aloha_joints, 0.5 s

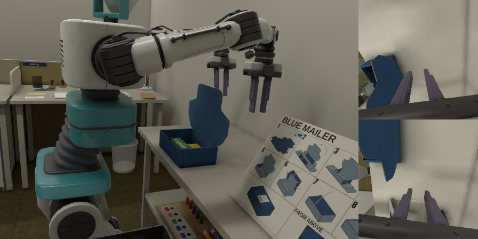R joints 109 10 -108 53 -69 94 -42, 581 -114 242, -2 -6 -100, 99 -14 -1, 34. L joints 103 20 -103 39 118 -92 -78, 622 190 241, -4 -24 -97, 99 -13 -1, 32. Torso joints 354. Base. Camera -101 -867 447, 42 87 -27, 90 -42 8
[1.805, 0.343, -1.798, 0.678, 2.065, -1.611, -1.368, 0.25, 1.897, 0.176, -1.877, 0.926, -1.205, 1.632, -0.730, 0.26, 0.354, 0.000, 0.000, 0.000]

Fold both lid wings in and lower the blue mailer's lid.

[1.799, 0.332, -1.798, 0.652, 2.064, -1.614, -1.381, 0.25, 1.891, 0.168, -1.878, 0.910, -1.206, 1.632, -0.738, 0.26, 0.354, -0.104, -0.005, 0.097]
